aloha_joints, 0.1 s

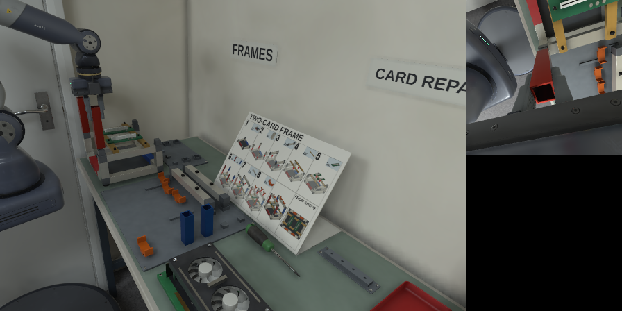R joints 2 -2 114 0 68 -80, 319 -10 251, 0 0 -100, 98 -21 0, 25. Torso joints 516. Base. Camera -63 -953 547, 68 61 -41, 68 -73 5
[0.040, -0.031, 1.986, 0.001, 1.184, -1.404, 0.22, 0.516, 0.000, 0.000, 0.000]

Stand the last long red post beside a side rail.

[0.042, -0.022, 1.995, 0.001, 1.165, -1.406, 0.00, 0.516, 0.000, 0.000, 0.000]
